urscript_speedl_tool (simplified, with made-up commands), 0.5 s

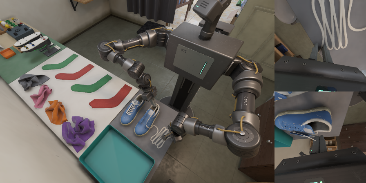R 85 788 425, 36 84 -41, 59 13 80, 1. L 200 908 235, 0 100 0, -24 0 97, 16. Base. Camera 920, -4 83 56, 100 4 0

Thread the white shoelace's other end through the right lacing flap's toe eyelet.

right: speedl(in_tool([0.000, 0.000, 0.000, 0.00, 0.00, 0.00]), a=5)
right: rq_move(254)
left: speedl(in_tool([0.000, 0.000, 0.000, 0.00, 0.00, 0.00]), a=5)
left: rq_move(255)
set_base([0.000, 0.000, 0.000])
